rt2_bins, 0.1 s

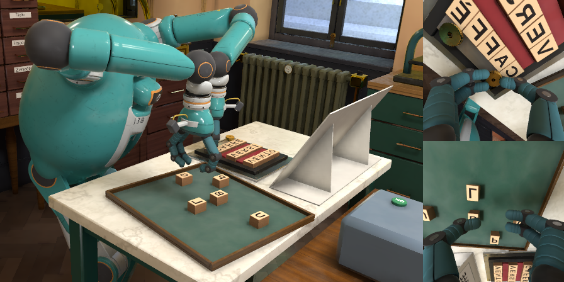R 418 -355 83, 0 0 -100, -92 39 0, 38, tips 0 -28 129, 12 26 131, -12 26 131. L 383 -57 34, 0 1 -100, 40 -92 0, 15, tips 0 18 129, 12 -14 131, -12 -14 131. Base. Camera 705 -1323 523, -23 91 -34, 96 27 6

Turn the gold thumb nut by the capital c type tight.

0 128 128 128 128 128 128 179 128 128 128 128 128 128 128 128 128 128 127 128 129 128 84 254 128 128 128 128 128 128 128 128 128 128 128 128
